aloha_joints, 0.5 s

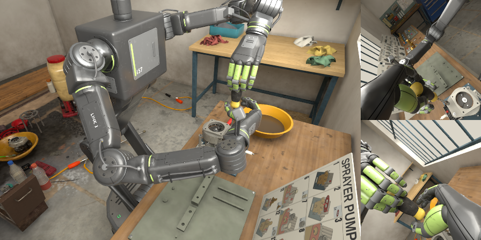R joints 46 31 -39 81 131 -70 15, 460 -37 1090, -68 73 -3, 73 68 -1, 39, tips 15 19 124, 24 73 126, 7 74 126, -10 40 66, -21 39 60. L joints 103 23 -82 86 119 -70 -31, 452 -30 1154, 0 -1 -100, 8 100 -1, 22, tips 16 -33 124, 22 -71 125, 4 -71 125, -12 -65 122, -28 -67 109. Torso joints 452. Base. Camera 604 -639 1476, -40 70 -60, 87 48 -2
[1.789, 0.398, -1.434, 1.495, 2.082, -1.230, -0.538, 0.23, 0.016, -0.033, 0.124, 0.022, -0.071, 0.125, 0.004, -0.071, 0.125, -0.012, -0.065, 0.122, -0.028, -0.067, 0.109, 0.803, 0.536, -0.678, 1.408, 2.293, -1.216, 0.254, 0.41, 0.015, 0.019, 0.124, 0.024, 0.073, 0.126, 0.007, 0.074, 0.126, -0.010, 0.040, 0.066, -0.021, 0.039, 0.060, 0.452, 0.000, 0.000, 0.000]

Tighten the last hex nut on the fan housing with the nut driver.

[1.790, 0.399, -1.433, 1.495, 2.082, -1.230, -0.538, 0.07, 0.018, -0.059, 0.113, 0.021, -0.052, 0.120, 0.005, -0.060, 0.122, -0.012, -0.065, 0.122, -0.028, -0.067, 0.109, 0.803, 0.536, -0.678, 1.408, 2.293, -1.216, 0.254, 0.10, 0.015, 0.028, 0.125, 0.024, 0.060, 0.126, 0.007, 0.063, 0.126, -0.010, 0.040, 0.066, -0.021, 0.039, 0.060, 0.452, 0.000, 0.000, 0.000]
